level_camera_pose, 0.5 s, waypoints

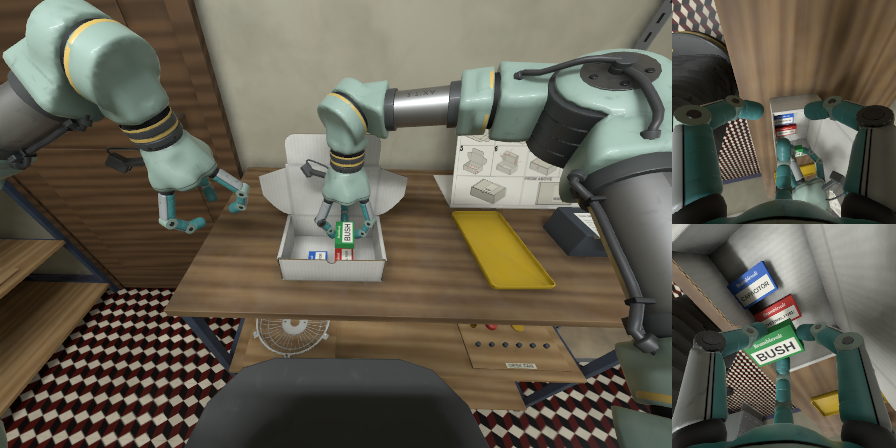R 20 362 392, 1 100 0, 87 0 49, 40, tips 0 -31 146, 22 12 145, -25 13 146. L -209 273 338, 9 97 20, -48 -14 87, 50, tips 0 33 134, 29 -16 134, -28 -17 134. Base. Head 1 42. Camera 473, 0 67 74, 100 0 0
R505590348501600500587500549040t500500500i500500500m500500500 L448568335509597520452486587050t500500500i500500500m500500500 B500500500 E500500

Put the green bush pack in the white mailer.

R505608348501600500587500549025t500510496i498498499m509488495 Lt500501501
